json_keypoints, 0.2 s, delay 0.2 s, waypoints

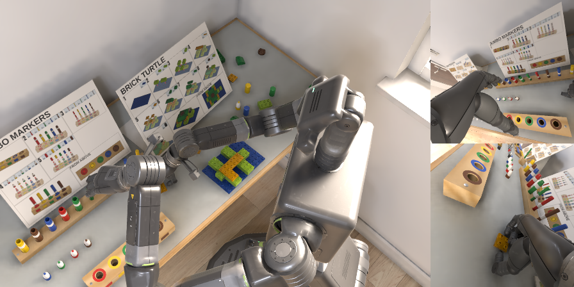R 448 -57 -4, 0 0 -100, 69 72 0, 27, tips 16 17 107, 16 76 107, 6 43 75, -10 40 66, -21 39 59. L 471 137 335, 0 0 -100, -100 0 0, 96, tips 15 12 123, 21 -106 124, 4 -106 125, -13 -107 122, -28 -104 102. Base. Camera 92 596 1455, 14 -51 -85, -95 -32 4
{"right": {"points": [448.4, -57.4, 116.0, 431.8, -74.0, -4.0, 464.5, -40.2, -4.0], "thumb": [16.0, 17.4, 106.6], "index": [16.4, 75.7, 107.1], "middle": [6.5, 43.3, 74.6], "ring": [-9.7, 39.8, 66.1], "little": [-21.4, 38.8, 59.4]}, "left": {"points": [470.9, 136.7, 454.9, 412.6, 136.6, 335.0, 528.6, 136.6, 334.7], "thumb": [15.1, 12.0, 123.1], "index": [21.1, -105.7, 124.2], "middle": [4.0, -106.2, 125.3], "ring": [-12.5, -106.9, 121.5], "little": [-28.1, -104.4, 102.2]}, "base": [0.0, 0.0, 0.000]}

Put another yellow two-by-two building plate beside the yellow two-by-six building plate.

{"right": {"points": [447.6, -56.9, 115.0, 433.6, -71.3, -5.0, 461.2, -42.3, -5.0], "thumb": [16.8, 22.5, 106.5], "index": [16.4, 71.8, 108.1], "middle": [6.5, 43.4, 74.7], "ring": [-9.7, 39.9, 66.2], "little": [-21.2, 39.7, 59.3]}, "left": {"points": [470.8, 136.9, 454.8, 412.6, 136.9, 334.9, 528.6, 136.9, 334.7]}, "base": [-0.1, 0.0, 0.000]}
